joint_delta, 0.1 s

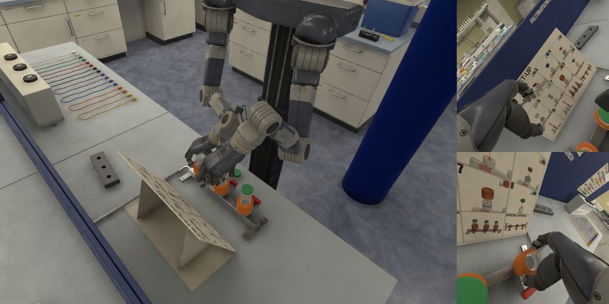R joints -36 24 -27 78 -26 -112 102, 391 28 108, 0 -1 -100, 64 -77 0, 51, tips 15 13 124, 24 80 125, 7 79 125, -10 43 56, -22 42 51. L joints 35 34 -24 104 35 -100 -19, 501 240 282, 0 0 -100, -90 44 0, 56, tips 15 -11 124, 24 -82 126, 6 -82 125, -10 -40 66, -22 -39 59. Torso joints 765. Base. Camera 874 627 895, -53 -50 -68, -71 70 4

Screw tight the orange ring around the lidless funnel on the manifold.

R501501501499500501499500t500499500i500501500m500500500r500499500l501500500 L500500500499500501500501t500500500i500500500m500500500r500500500l500500499 B500500500
